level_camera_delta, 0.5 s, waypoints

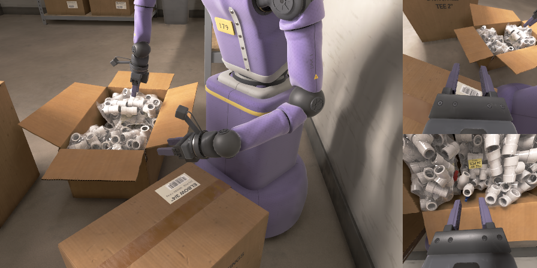R -265 548 1123, -25 97 2, 7 0 100, 33. L -90 478 654, -83 36 43, 46 1 89, 38. Camera 913, 0 56 83, 100 0 0

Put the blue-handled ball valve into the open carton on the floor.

R491451501500501500500 L500500500500500500500
